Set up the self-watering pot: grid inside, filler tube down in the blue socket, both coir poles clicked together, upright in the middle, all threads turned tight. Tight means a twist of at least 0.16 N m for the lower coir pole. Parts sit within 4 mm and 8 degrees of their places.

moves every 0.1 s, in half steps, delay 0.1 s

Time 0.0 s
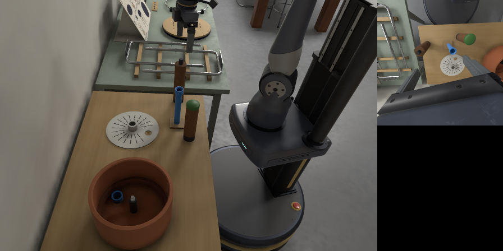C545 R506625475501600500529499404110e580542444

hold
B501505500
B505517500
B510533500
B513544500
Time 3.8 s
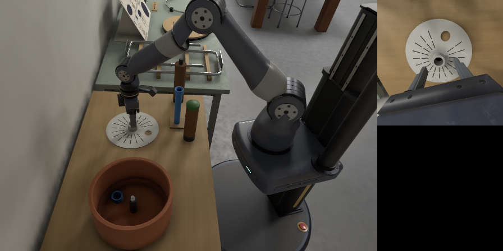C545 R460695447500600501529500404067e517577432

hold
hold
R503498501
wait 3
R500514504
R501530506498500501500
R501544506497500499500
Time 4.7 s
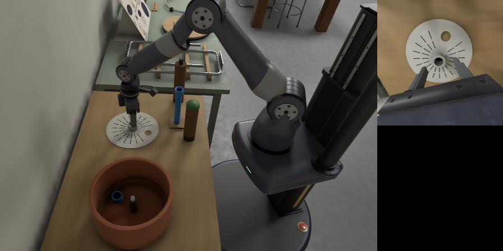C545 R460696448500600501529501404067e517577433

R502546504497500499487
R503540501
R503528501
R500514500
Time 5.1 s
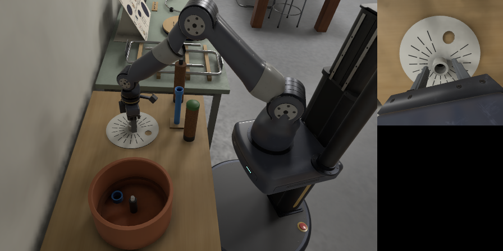C545 R460706449501600499529498404055e513583435

hold
hold
R503498501
hold
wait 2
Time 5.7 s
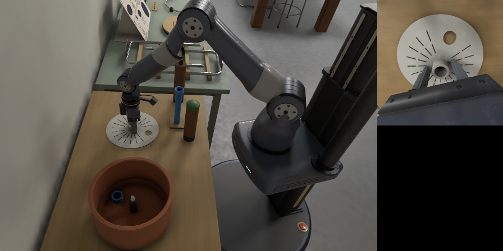C545 R460708449501600499529499404054e512584435

R502498499500500500460
R502498499500500500460
R500498500500500500460
R500498500500500500460
hold
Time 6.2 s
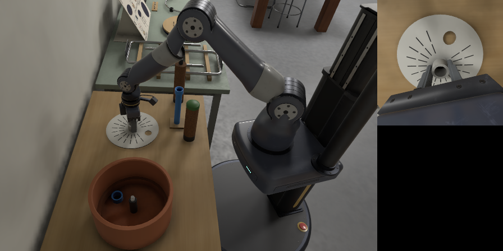C545 R460708449501600499529499404038e512584435

hold
R502494499
R502484499
R501464497500496500500
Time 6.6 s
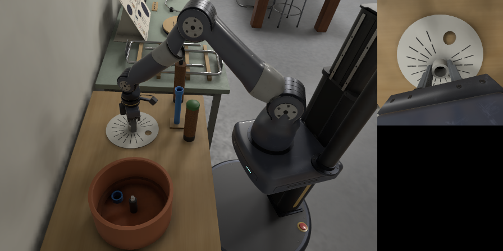C545 R460707449501600499529499404037e512584435

R501440493500488500500
R504420483500476500500
R506410473500462500500
R507412462500450500500
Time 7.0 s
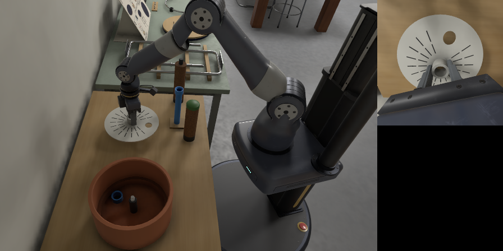C545 R461694446501600499542499409037e517577433

R508424453502440499500
R508436448502434499500
R509448446500434500500
R509458441499434498500
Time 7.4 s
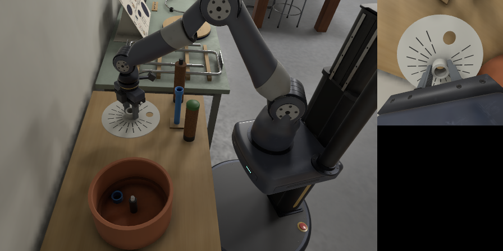C545 R462678436501600500578499437037e525567426

R512466436499432498500
R513472434500432500500
R511476434498434501500
R511480434500434500500
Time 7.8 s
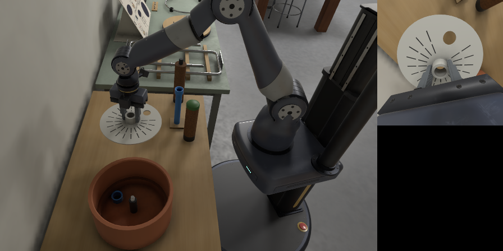C545 R465672422502600501599498484037e530562419

R512484432500434500500
R513488429500432500500
R511490430500432500500
R512494432500434500500
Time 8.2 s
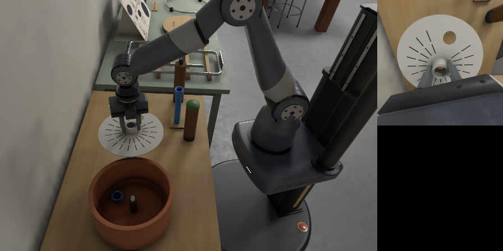C545 R467669407502600501594498534037e533560412

R514494431497432499500
R514496431497432499500
R511496430500432500500
R512496427500432500500
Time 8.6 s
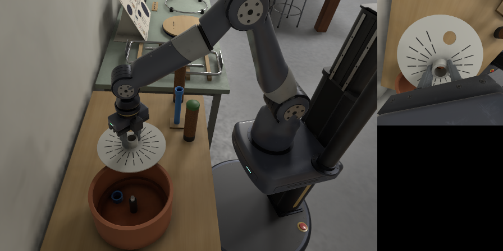C545 R469668392502600501565498576037e534559405

R512494423498432501500
R514496417498438501500
R516498410500444500500
R516500410500454500500
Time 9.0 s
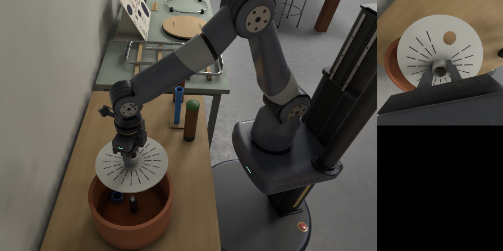C545 R472668375501600502521498598037e536560398

R514502417498468501500
R512508436498482501500
R507512456
R503512477499498498500
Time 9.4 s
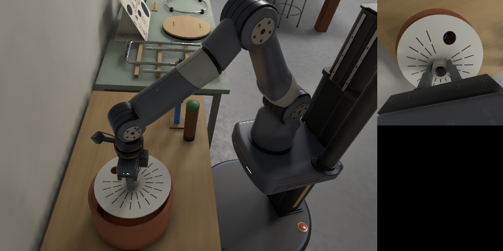C545 R474669358500600502500498600037e536562389

R502510490
R502506499498500501500
R503500501
hold
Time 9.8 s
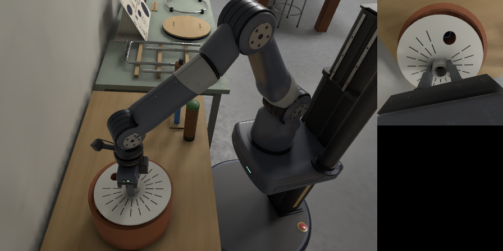C545 R475672356501600501499499600037e535564387

hold
R501498502
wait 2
R498502505
R492510512
R491520515500498500500
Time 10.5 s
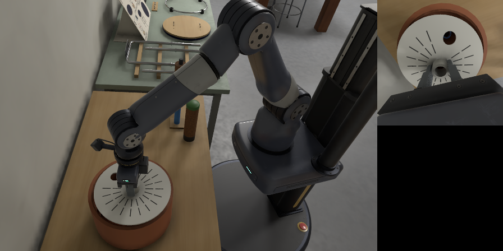C545 R474672356501600501499499600037e534564387

R496526511
R500536504
R501548502
R501558502
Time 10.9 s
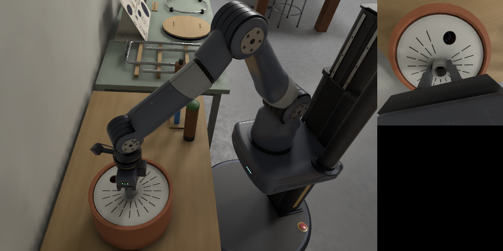C545 R473680358501600501498499600037e531567387

R501560502
R501554502
R501552502
R501542502
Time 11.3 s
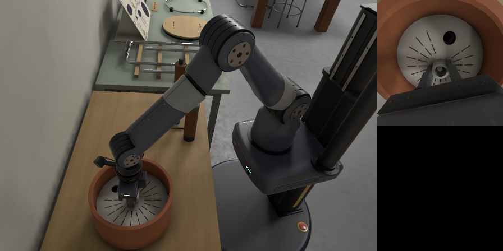C545 R473693358501600501498499600037e526573384

R501528502
R501514502
hold
hold
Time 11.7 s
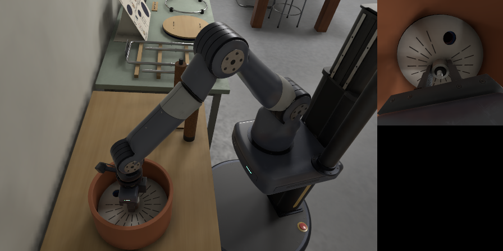C545 R473698358501600501498499600037e523577383

R503500501
R503496501500500500515
hold
R501496502
hold
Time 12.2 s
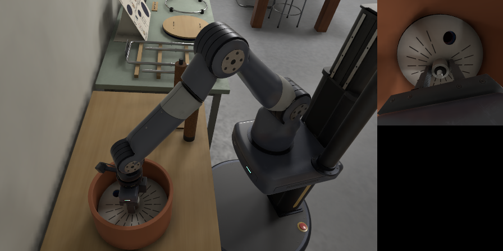C545 R473698358501600501498499600050e523577383

R501496502
R501488502
R501476502501500502511
R502456504
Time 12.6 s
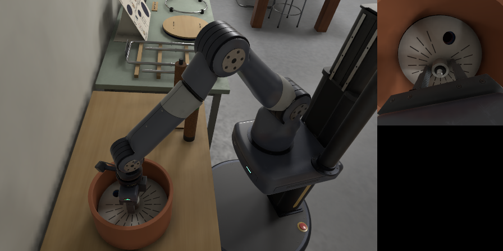C545 R473696358501600501498499600056e523576383

R505440507500502500500
R507430521500504500500
R512428538500508500500
R519432559500512500500
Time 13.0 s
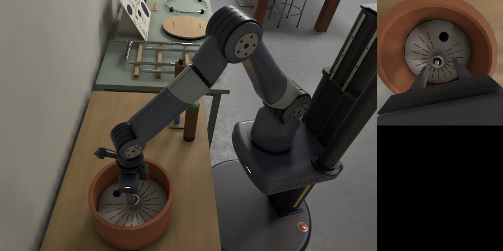C545 R474683361500600501501499600063e529569386

R526442576500516500500
R530450589500522500500
R531458596500526500500
R532466599500528500500
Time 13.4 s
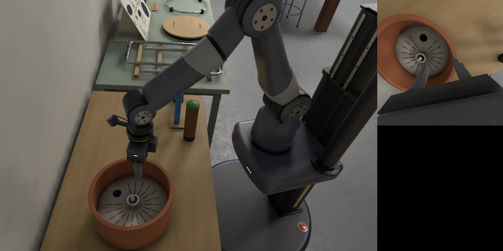C545 R479671378500600501515499599063e538558397

R532470599500528500500
R531474598500528500500
R532476599500528500500
R533476601500528500500
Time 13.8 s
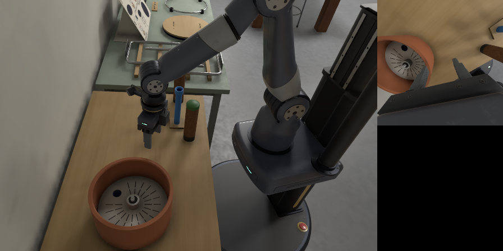C545 R486665399500600500535500594063e548551408

R531474602500528500500
R530476600502530499500
R533476601502530499500
R532478599500526500500
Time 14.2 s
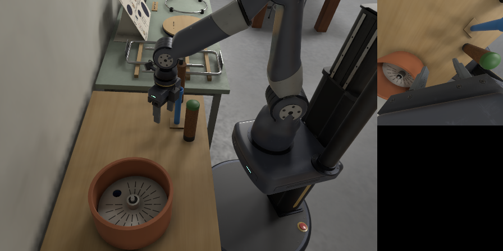C545 R493660421500600500555500584063e557547416

R530476600500524500500
R530478600502522499500
R532480599502520499500
R529484592502514499500
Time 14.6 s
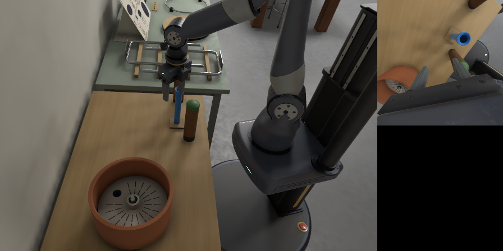C545 R500655442499600500569501573063e564545422

R527490582502508499500
R518502562502504499500
R511510541
R505514522
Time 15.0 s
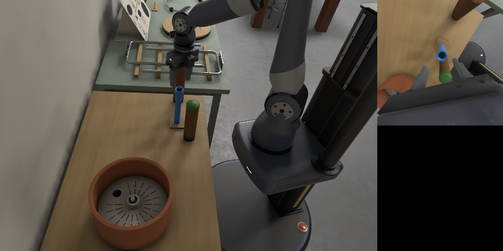C545 R505654457500600500573501568063e566545426

R502512510
R501506502500500500500
hold
R500500500
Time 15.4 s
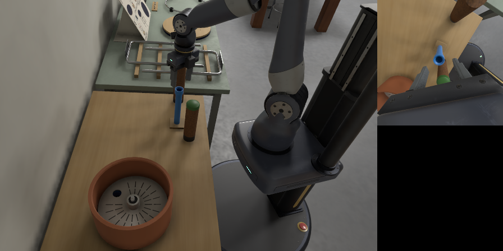C545 R506656459500600500573500568063e564546427

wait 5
R499500498
hold
R500500500
hold
hold
R498520501
R494540502499500498500
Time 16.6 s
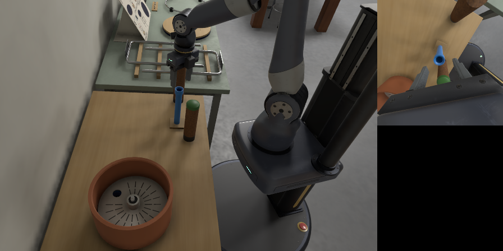C545 R506657459499600500573500568063e564546427

R496554502
R498558501499500498486
R502550499
R502534499
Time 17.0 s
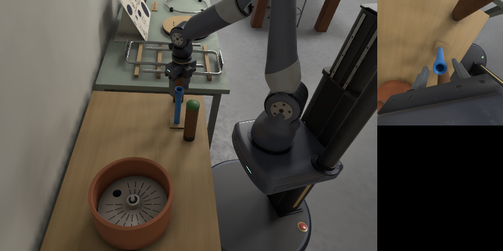C545 R505668460501600499573500568055e556549432

R502518499
hold
hold
hold
hold
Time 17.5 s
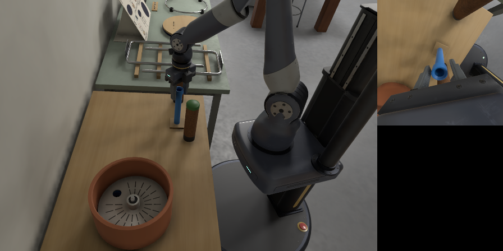C545 R505672459501600499573500568049e553550433

hold
R500500500500500500460
R500500500500500500460
R500498500500500500460
R500498500500500500462
hold
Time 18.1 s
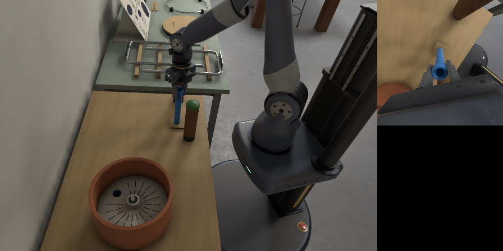C545 R505672459501600499573500568032e553550433

hold
R500494500
R500484500
R499470498
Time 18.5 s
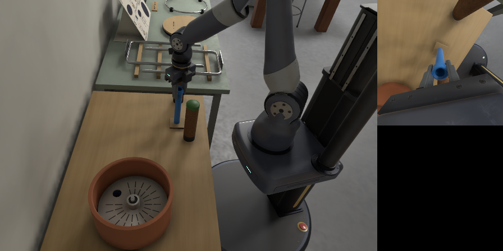C545 R505671460501600499573500568031e554550433

R497456493
R490446478
R480442459
R470444441
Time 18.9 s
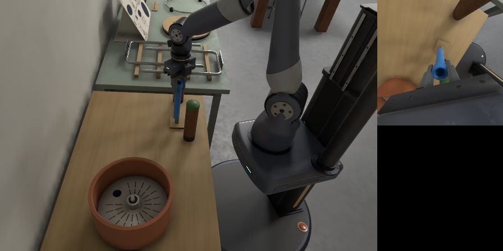C545 R503661456501600500573499568031e559548429

R464452426
R459458415
R457462410
R456464408
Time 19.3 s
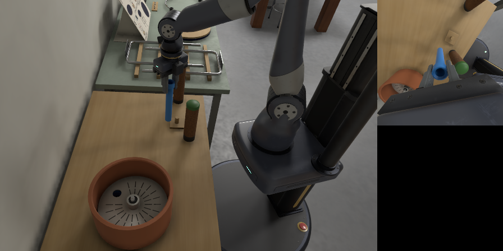C545 R495651440501600500573499568031e562546422

R455466406
R457468410
R454466409
R454468409
